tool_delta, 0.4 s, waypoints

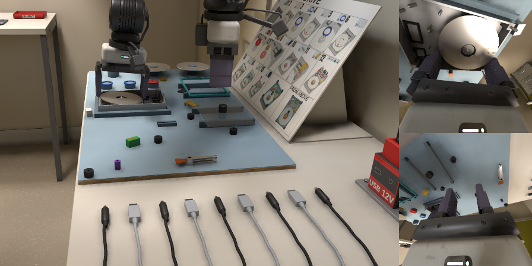R 45 211 750, 0 100 0, -2 0 -100, 41. L -173 305 933, -11 99 -3, -96 -11 -25, 91. Base. Camera 347, 1 40 92, 100 -3 0

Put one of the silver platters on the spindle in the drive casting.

R500500500 L500500500499500500503 B500500500
